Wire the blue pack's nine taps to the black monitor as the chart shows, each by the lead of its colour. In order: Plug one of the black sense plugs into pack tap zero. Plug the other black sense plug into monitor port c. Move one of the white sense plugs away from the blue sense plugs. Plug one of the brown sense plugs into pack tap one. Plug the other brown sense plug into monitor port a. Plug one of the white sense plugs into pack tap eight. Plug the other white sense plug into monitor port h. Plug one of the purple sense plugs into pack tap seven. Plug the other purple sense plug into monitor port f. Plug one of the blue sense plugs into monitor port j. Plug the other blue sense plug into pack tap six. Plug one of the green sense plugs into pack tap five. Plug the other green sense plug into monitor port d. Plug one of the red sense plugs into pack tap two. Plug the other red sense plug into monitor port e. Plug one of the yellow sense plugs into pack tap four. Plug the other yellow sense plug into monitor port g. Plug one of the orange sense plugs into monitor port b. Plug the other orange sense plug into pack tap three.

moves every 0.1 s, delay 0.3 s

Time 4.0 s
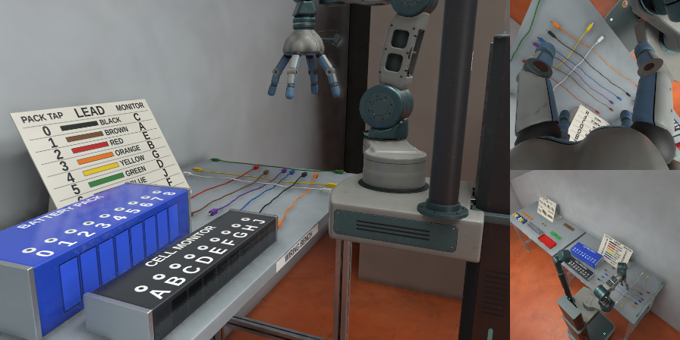C513 R532519562500600500454500411160t500407658i593500658m500593658r407500658e595463536

R492512486496508498500t500512500
R488517479494514498500t500511499i489500499m500489499r511500499
R484522474492521497500t500511500i489500500m500489500r511500500
R482527471491526495500t500511500i489500500m500489500r511500500
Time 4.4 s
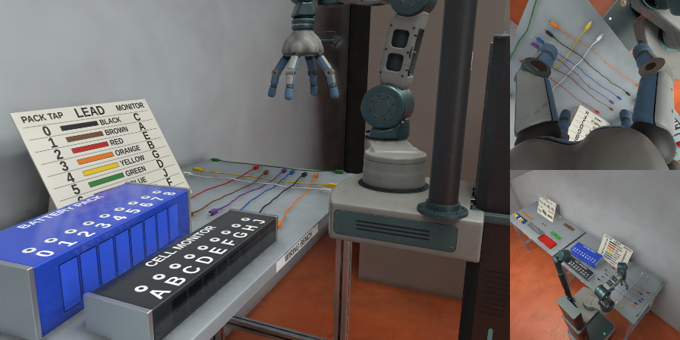C513 R531520561500600499452499412156t500413658i588500658m500588658r412500658e595462537

R481529470489529494500t500512500i488500500m500488500r512500500
R481528469488530494500t500512500i489500500m500489500r511500500
R482526470488530494500t500512500i489500500m500489500r511500500
R483525470487530493500t500512500i489500500m500489500r511500500
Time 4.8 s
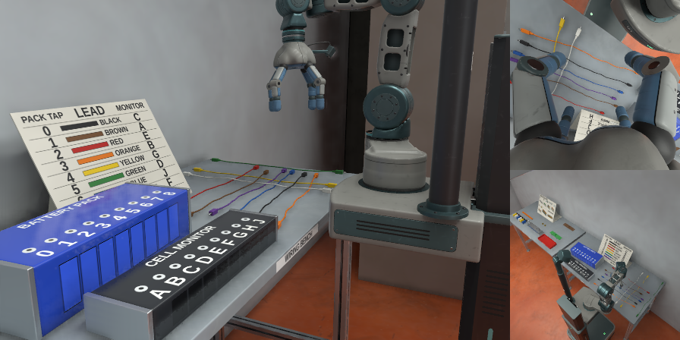C513 R525529550504599488429494430128t500427658i575500658m500575658r425500658e588462542

R483524471487529492500t500512500i489500500m500489500r511500500
R483524472487529492500t500512500i488500500m500488500r512500500
R483523472487529492500t500512500i488500500m500488500r512500500
R483523472486529491500t500512500i488500500m500488500r512500500
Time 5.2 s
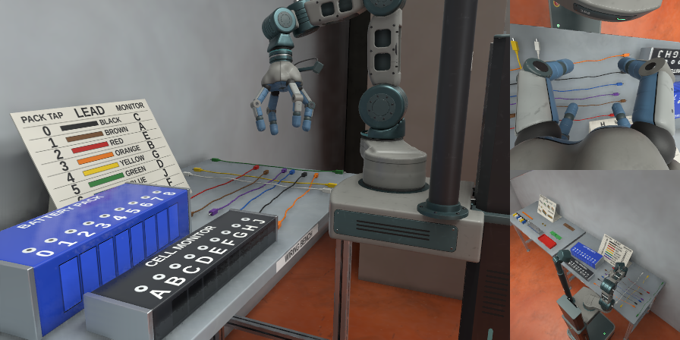C513 R517540537504595469405494469101t500442658i562500658m500562658r438500658e578462545

R483523472486528491500t500505500i488500500m500488500r512500500
R483523472486528490500t500505500i494500500m500494500r506500500
R484522472486528490500i494500500m500494500r506500500
R484523473486528490500t500503499i496500499m500496499r504500499
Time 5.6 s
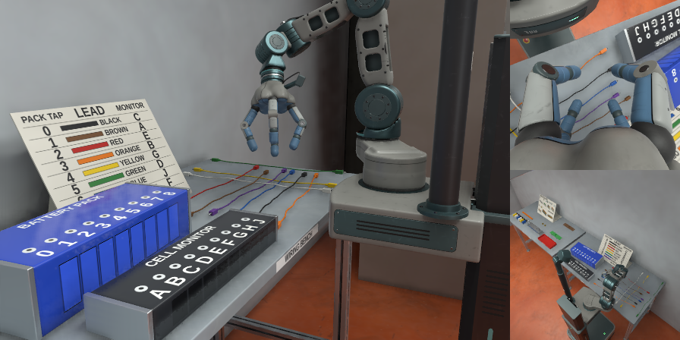C513 R510550524500587451401506511073t500456658i549500658m500549658r451500658e569462548

R484524474486528489500t500507498i489500497m500489497r511500497e477510507
R485525476487527489500t500501500i498500500m500498500r502500500
R488525479488525490500
R490524482489523491500t500497501e478516504
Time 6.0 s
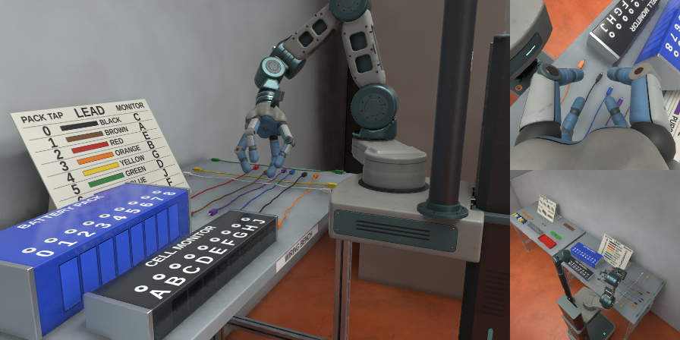C513 R502560511489576436415526546060t500461658i541500658m500541658r459500658e558464550

R493523488492517493500e485516503
R497519493495511496500
R497514497497506499500
R498508498499503500500
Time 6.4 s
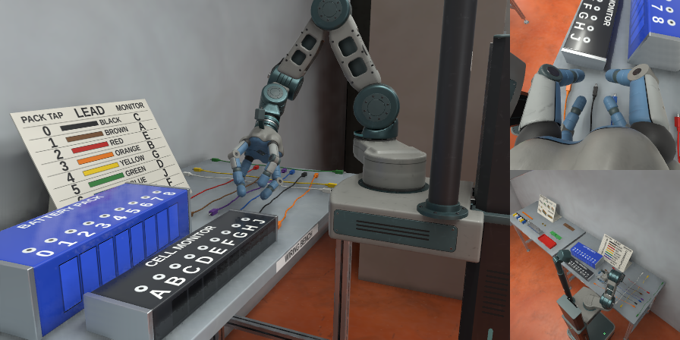C513 R496570502477567429442549565056t500463657i538500657m500538657r462500657e548470552

R501503500
R501501500
hold
hold
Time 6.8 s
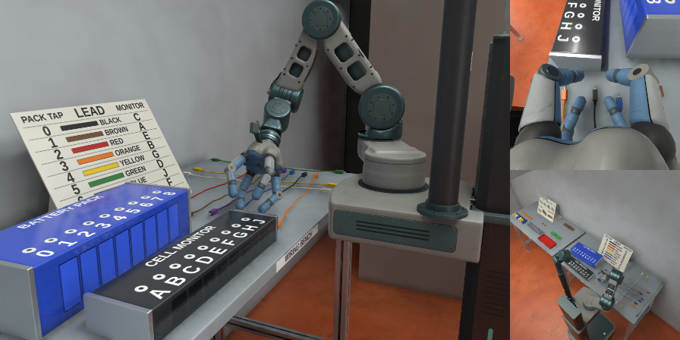C513 R495576500471564429451554569057t500462657i538500658m500538658r462500658e543474553

Rt500506500i494500500m500494500r506500500
R500501500t500512500i488500500m500488500r512500500
R499503500t500512500i487500500m500488500r513500500
R499504500t500503499i494500498m500494498r506500498
R500505500t500510496i483500493m500483493r517500493
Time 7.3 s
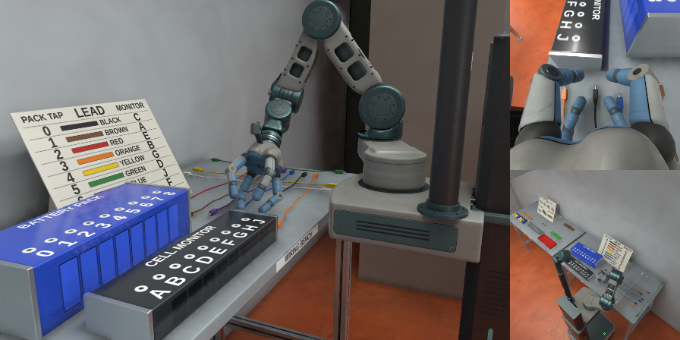C513 R495576500471564429451554569056t500463657i538500658m500538658r462500658e543474553

R500505500t500504499i494500498m500494498r506500498
R500504500t500510497i486500495m500486495r514500495
R500504500t500512494i482500491m500483491r518500491
R500505500t500499500i501500501m500501501r499500501
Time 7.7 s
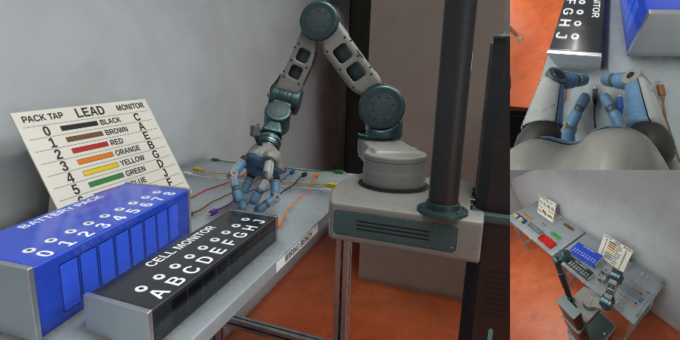C513 R495578500471564429451554569033t500473656i525500656m500525656r475500656e541475554

R500505500t500492504i512500506m500512506r488500506
R500505500
R500505500
R500505500
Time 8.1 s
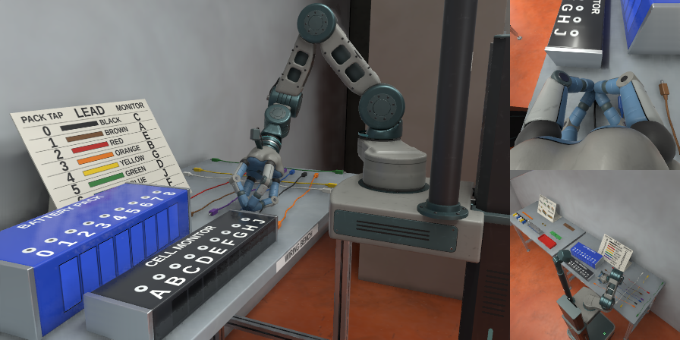C513 R495580500471564429451554569007t500485652i510500651m500512651r490500651e540477554

R500505500
R500504500r499500500
R500504500
R500505500
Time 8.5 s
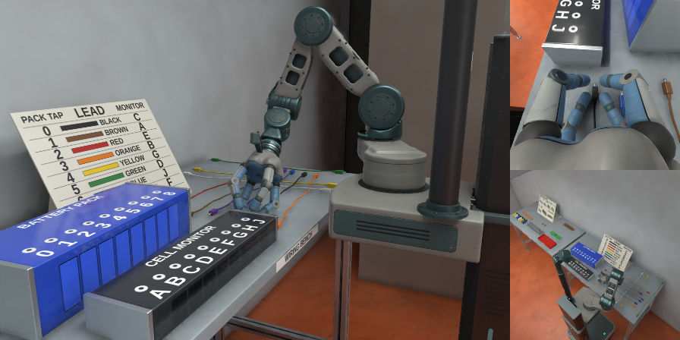C513 R495582500471564429451554569030t500475657i524500658m500525658r476500658e538478554

R500500500
hold
hold
hold
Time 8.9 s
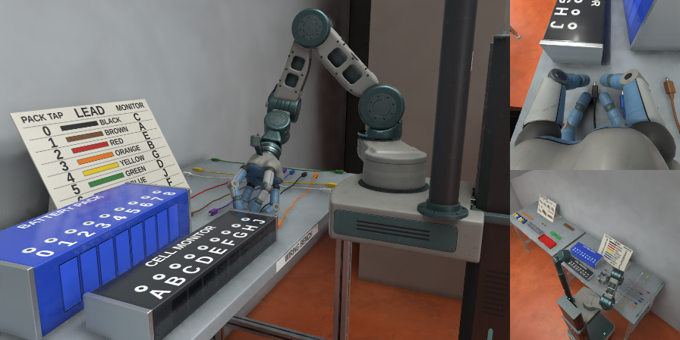C513 R495584500471564429451554569029t500475657i525500658m500524657r476500657e536479555

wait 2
R500502500
R500505500t500505500i495500500m500495500r505500500
R500506500r504500500
R499506500t500505500i494500500r503500501
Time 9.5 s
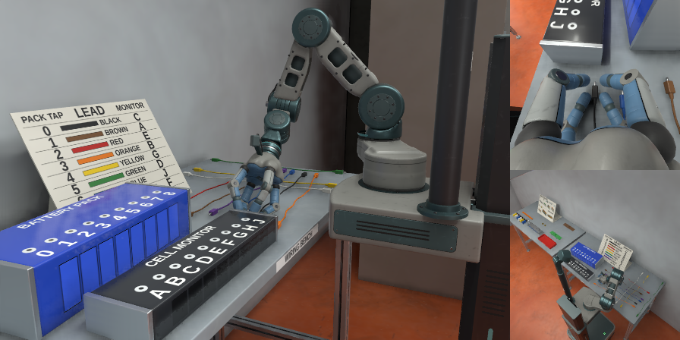C513 R495584500471564429451554569030t500475657i525500658m500524657r476500657e537479555

R499504500t500505500i494500500m500503501r497500501
Rt500505500i494500500
Rt500505500i494500500
Rt500505500i494500500
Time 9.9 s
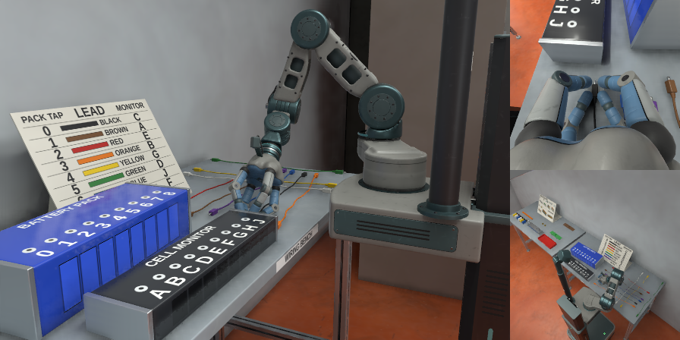C513 R495584500471564429451554569020t500480657i520500658m500519657r481500657e536480555

Rt500505500i494500499
Rt500505500i494500500
Rt500505500i494500500
Rt500506500i494500500
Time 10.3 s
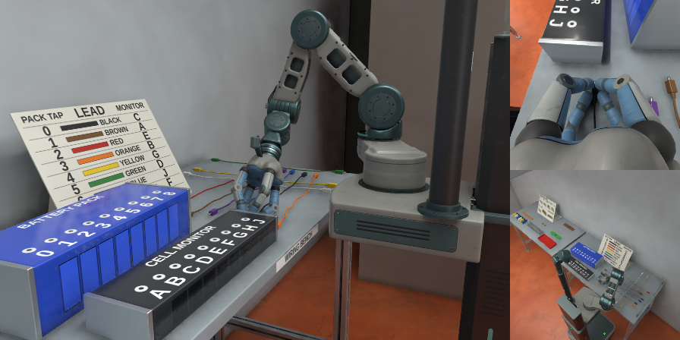C513 R495585500471564429451554569014t500486658i513500658m500519656r481500656e536480555

Rt500503498i495500497m500500501r500500501
R500503500t500510493i485500490m500489495r510500495
Rt500517488i474500481m500478488r521500488
Rt500522485i467500474m500470481r529500481
Rr528500482
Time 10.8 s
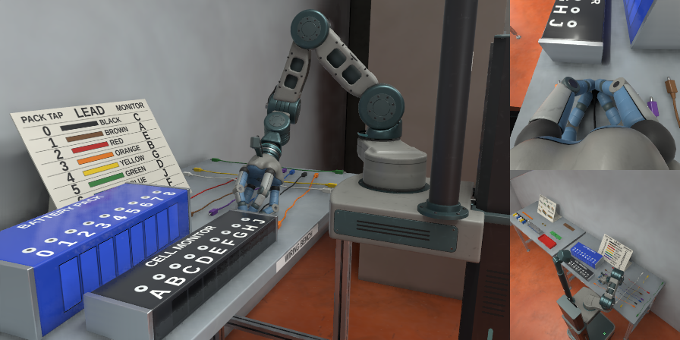C513 R495585500471564429451554569011t500489659i510500659m500519656r481500656e536480555

R499501500
R499498500i469500476
R499495500
R500491500
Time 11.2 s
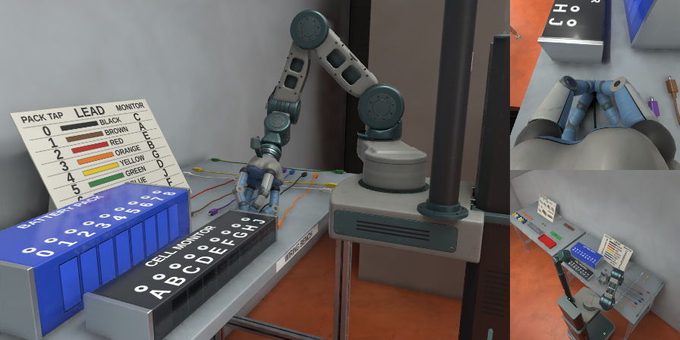C513 R495585500471564429451554569006t500491656i508500657m500517655r483500655e536480555

R500487500
R500484500
R500485500
R500491500
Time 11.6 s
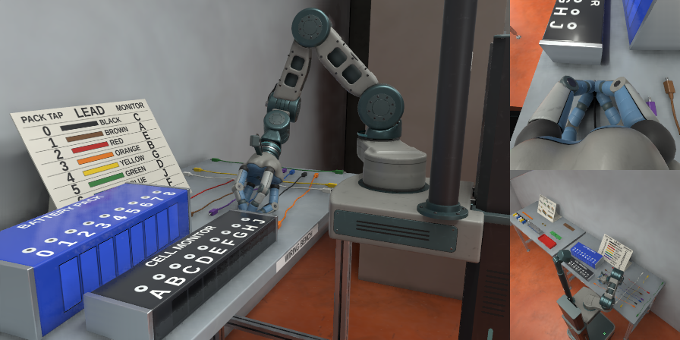C513 R495583500471564429452554569006t500491656i508500657m500517655r483500655e537479554

hold
hold
hold
hold
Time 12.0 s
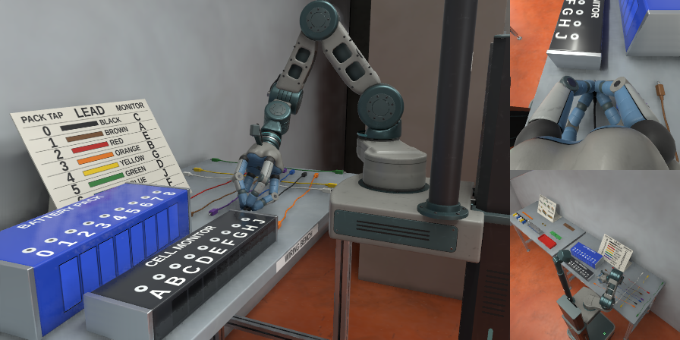C513 R495577500471565429452554569006t500491656i508500657m500517655r483500655e542475553

hold
R496496499500499500500
R492491499501499501500
R483483498503498502500
R476475497505496504500
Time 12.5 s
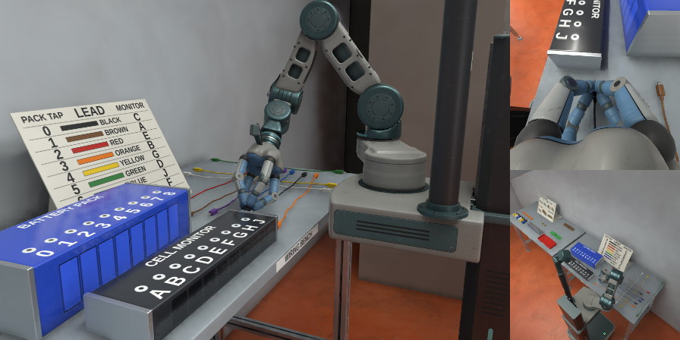C513 R495577500471564429451554569006t500491656i508500657m500517655r483500655e541475553

R467468496509493507500
R462465494512490510500
R459465491515489512500
R458467488516488513500
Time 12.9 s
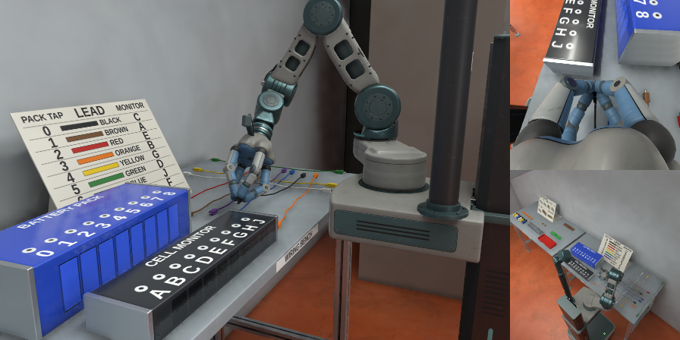C513 R488570499472566431447549569006t500491656i508500657m500517655r483500655e544471551

R456470483517488513500
R455474479517488513500
R455478474517488513500
R455482472517488512500
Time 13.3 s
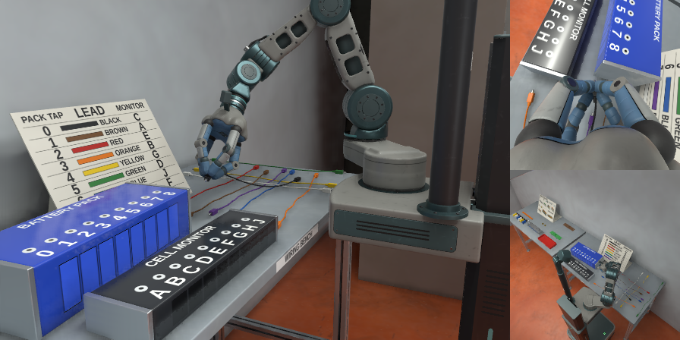C513 R471556496471575441430525567006t500491656i508500657m500517655r483500655e545466544

R455484471517488512500
R455485470517488512500
R455486468517489512500
R456488467517489512500e470510467
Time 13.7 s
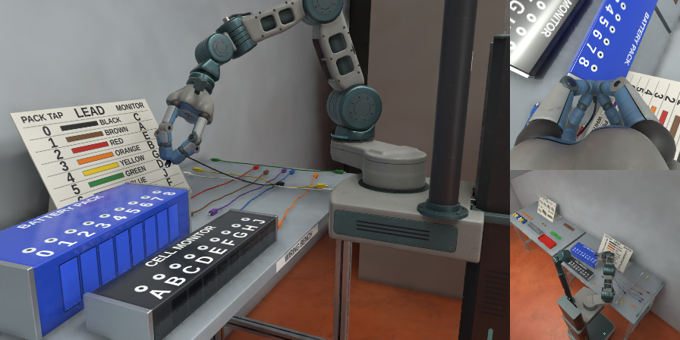C513 R452546486466582455417496555006t500491656i508500657m500517655r483500655e536466535

R459490463517488511500e470513464
R463491460517487511500e470513459
R468494455518488511500e475513454
R473497451518488510500
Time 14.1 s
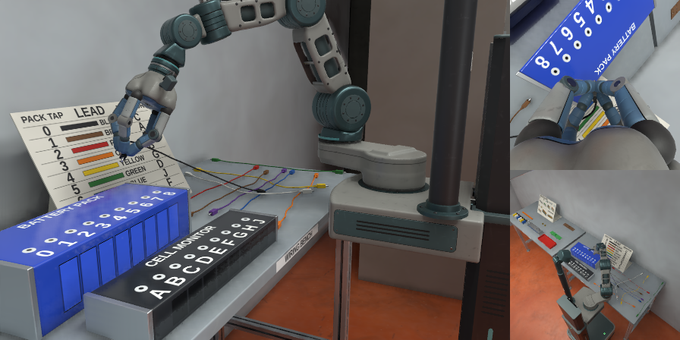C513 R432540474459586469411470535006t500491656i508500657m500517655r483500655e523469523

R478499448517488509500
R481501447517488509500
R486504446518487509500
R492506445518487508500
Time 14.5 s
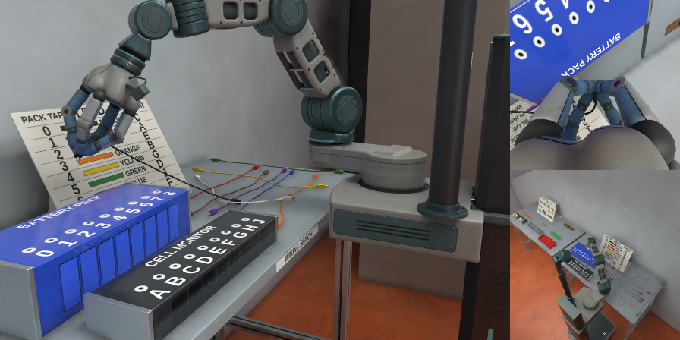C513 R418537455451586482413452509006t500491656i508500657m500517655r483500655e511475504

R498509445519487508500
R504511445519488507500
R510515448519488506500
R515518454518489506500
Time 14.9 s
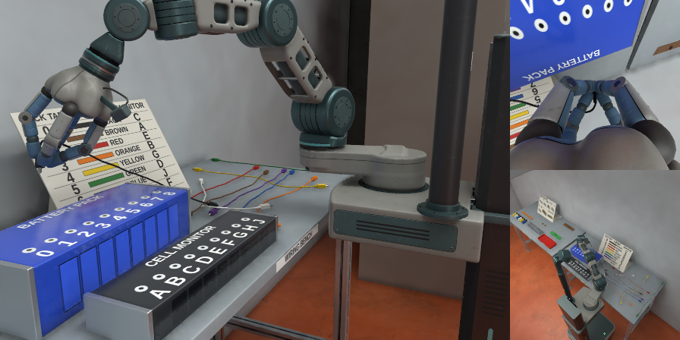C513 R412537433445583492419444480006t500491656i508500657m500517655r483500655e504482479

R516520463516491505500
R516521471513494503500
R514520480509497501500
R511516487506498501500
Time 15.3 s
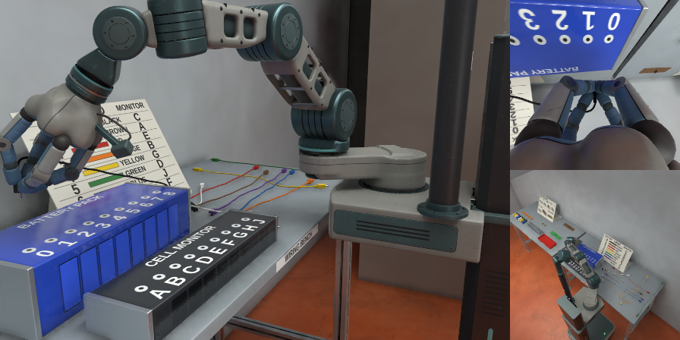C513 R415543411439579503430447452006t500491656i508500657m500517655r483500655e506488454

R506511494504499501500
R504507497
R502503498
hold
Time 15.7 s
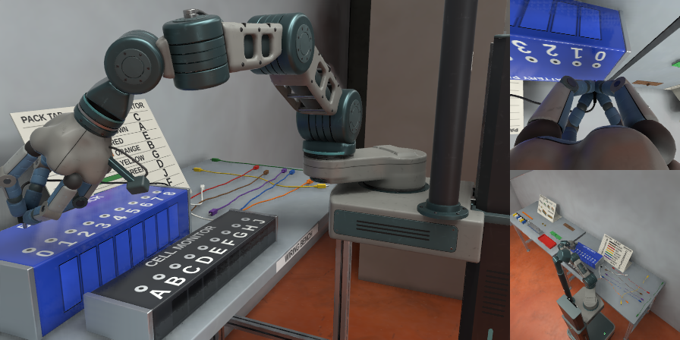C513 R421550401436576510435453441006t500491656i508500657m500517655r483500655e509494442

hold
hold
hold
hold
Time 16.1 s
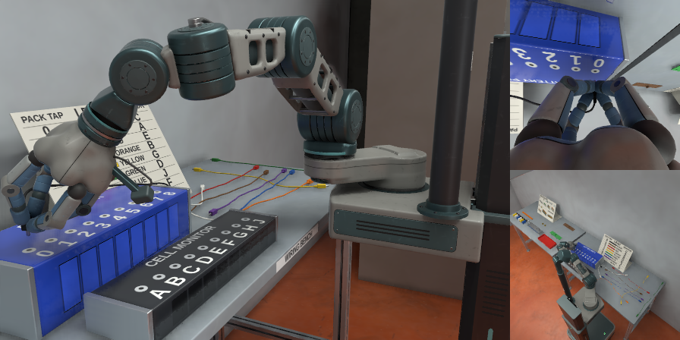C513 R422552400436576511435454440006t500491656i508500657m500517655r483500655e510495440

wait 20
R500500500
R500502500500500499500
R499504500500500498500
R499505500500500498500
R500506500500500498500
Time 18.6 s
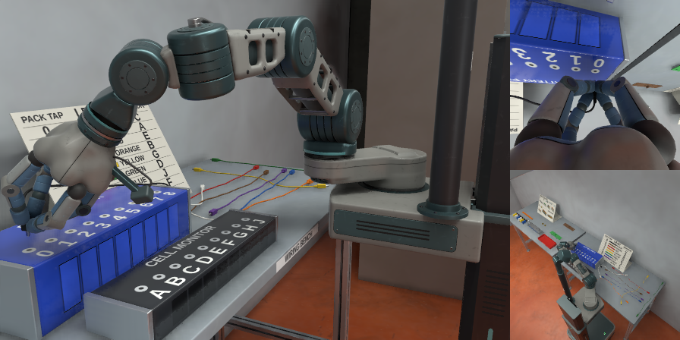C513 R422552400436576511435454440006t500491656i508500657m500517655r483500655e510495440

R500506500
R500506500500500499500
R500505500
R500504501
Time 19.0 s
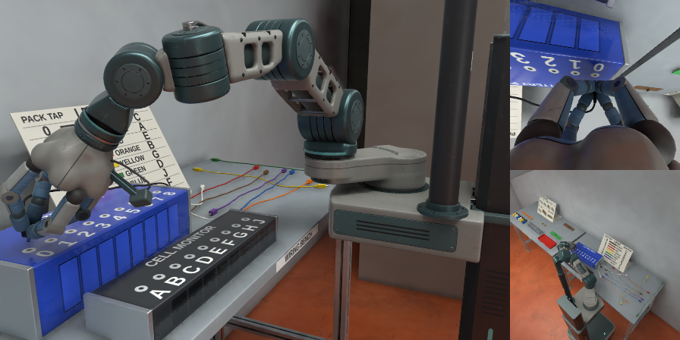C513 R422555400438578511433456440006t500491656i508500657m500517655r483500655e509495440

R500504501
R500503500
R500503500
R500503501499500499500
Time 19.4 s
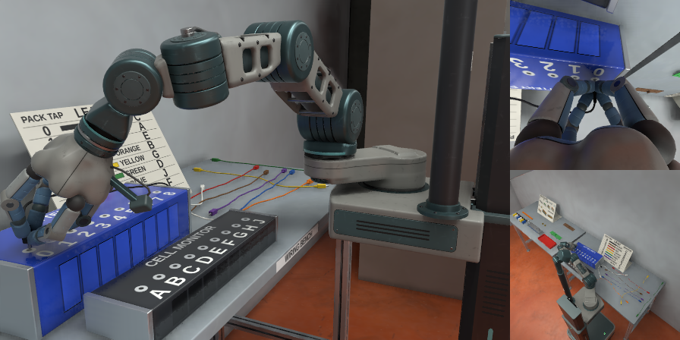C513 R422557400439578511433456440006t500491656i508500657m500517655r483500655e508496440

R500503501499500497500
R499503500499500493500
R499504500499500490500
R499505500498500488500
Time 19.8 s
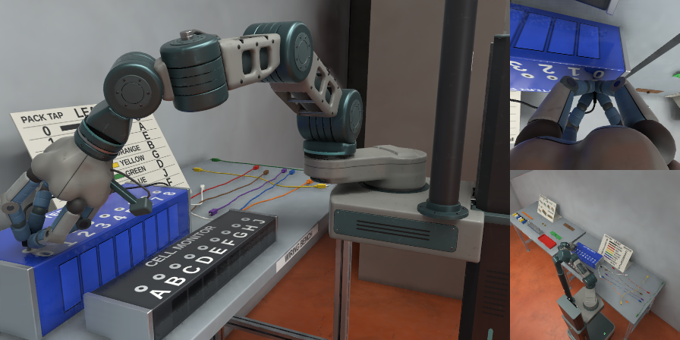C513 R422558400439579510433456441006t500491656i508500657m500517655r483500655e508497440

R499506500498500486500
R499508500498499486500
R500510500499499488500
hold
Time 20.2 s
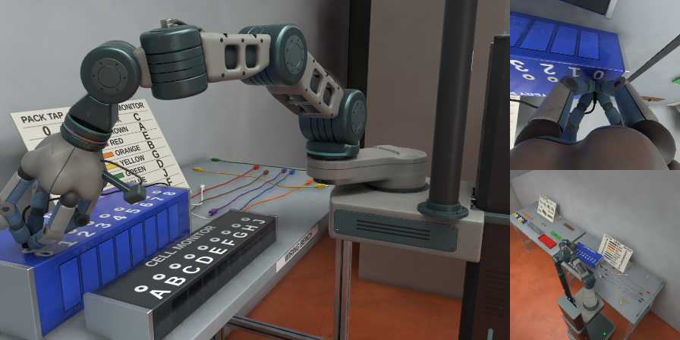C513 R421558400451587508427464442006t500491656i508500657m500517655r483500655e505498439

R500507500500500497500m500473482r527500483
hold
hold
hold
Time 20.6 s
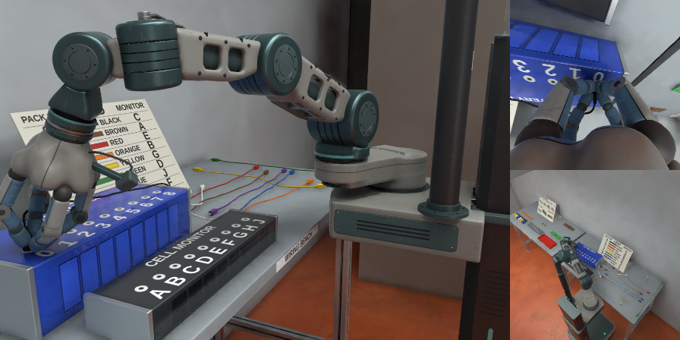C513 R422559400461592506424472442006t500491656i508500657m500517655r483500655e502501435

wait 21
R499501500500500500500
hold
hold
hold
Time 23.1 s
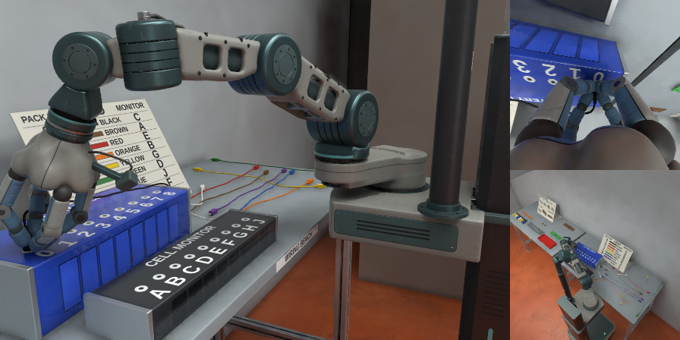C513 R422559400461592506424472442006t500491656i508500657m500517655r483500655e502501435

hold
R500500500500500500500
hold
hold
hold
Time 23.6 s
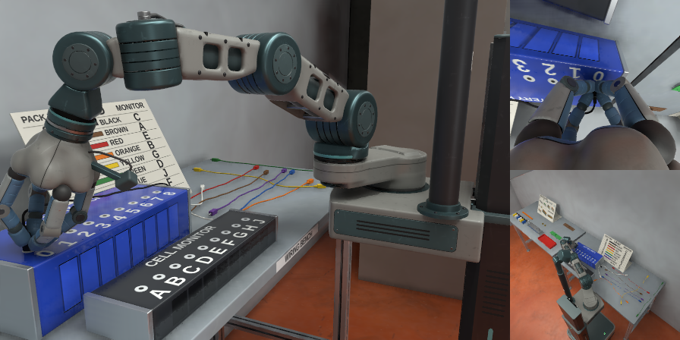C513 R421559400461592506424471442006t500491656i508500657m500516655r483500655e502501436

R500501500t500519487i470500477m500474483r526500483
R500504500500500498500t500510492i482500486m500482490r518500490
R501507500t500496499i502500497m500496499r505500499
Rt500488501i513500500m500504502r496500502
Rt500489502i513500501m500505502r496500502
Rt500490502i510500502m500505502r496500502
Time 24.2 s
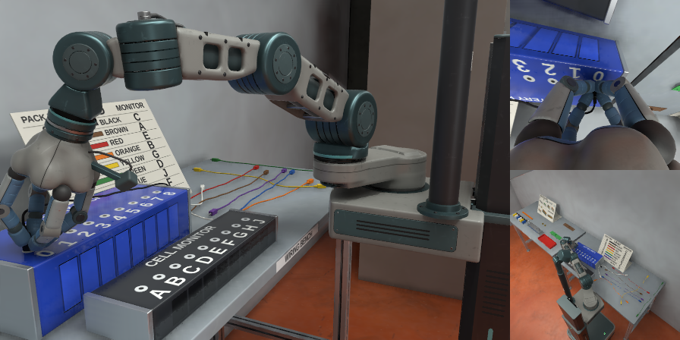C513 R421559400461592506424471442007t500491656i508500657m500517655r483500655e502501435

Rt500491503i509500503
R500502500t500490504i510500504m500501501r498500502
R502499500t500487504i513500504m500502500r496500501
R507495499t500486505i514500504m500501500
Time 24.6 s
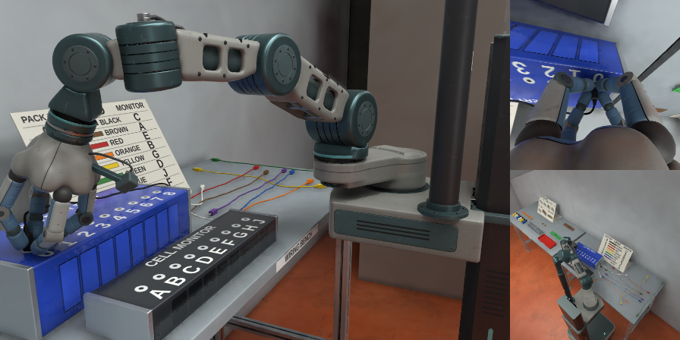C513 R422560400461592506423472442017t500485654i515500654m500521657r479500657e502501436

R514491499t500487504i513500504
R522486500501499499500i508500502
R526483504501498499500t500491500i507500500m500509500r492500500
R528483513502494498500t500491498i509500498m500515499r487500499
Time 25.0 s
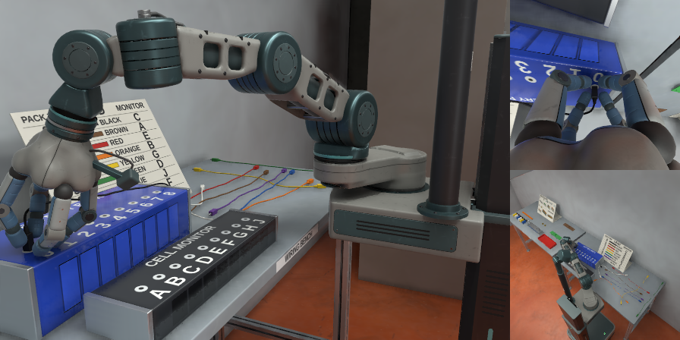C513 R423558400462592506423472442027t500477657i523500657m500523658r476500658e502500436

R527486526503490496500t500493498
R526490539504486495500t500497499i505500499m500509500
R527494546505482494500
R527496549504479494500e513475566
